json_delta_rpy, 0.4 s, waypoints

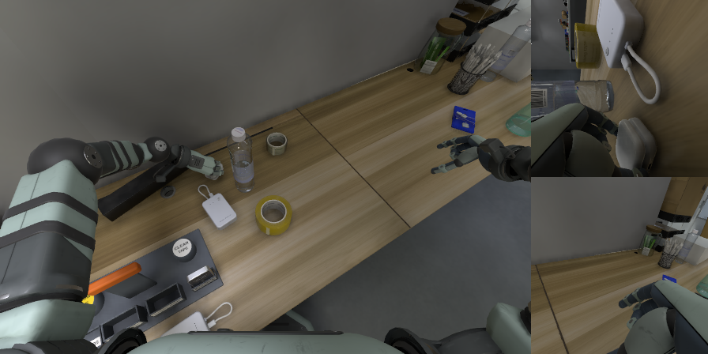R 474 -402 984, 28 50 -82, 86 -50 -1, 48, tips 12 -2 105, 12 81 105, 5 37 62, -9 34 55. L 595 170 770, 53 -23 -82, 40 92 0, 27, tips 13 -11 105, 13 -66 106, 5 -37 59, -8 -33 53. Base. Head 0 56. Camera 126 -1 1423, 56 0 -83, 0 -100 0

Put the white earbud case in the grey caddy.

{"right": {"position": {"x": -0.1, "y": -0.2, "z": 0.0}, "grip": 0.59, "thumb": {"thumb_x": 0.0, "thumb_y": 0.2, "thumb_z": 0.0}, "index": {"index_x": 0.5, "index_y": 0.3, "index_z": -0.1}, "middle": {"middle_x": 0.0, "middle_y": -0.7, "middle_z": -0.5}, "ring": {"ring_x": 0.0, "ring_y": 0.0, "ring_z": 0.1}}, "left": {"position": {"x": -1.6, "y": 2.7, "z": 27.0}, "grip": 0.15, "thumb": {"thumb_x": 0.9, "thumb_y": -12.9, "thumb_z": -2.0}, "index": {"index_x": 1.0, "index_y": 12.8, "index_z": -2.0}, "middle": {"middle_x": 0.0, "middle_y": 0.0, "middle_z": -3.9}, "ring": {"ring_x": 0.0, "ring_y": 0.0, "ring_z": -2.8}}, "base": {"forward": 0.1, "left": 0.0, "turn_left": 0.0}, "head": {"pan": 0.1, "tilt": -0.2}}
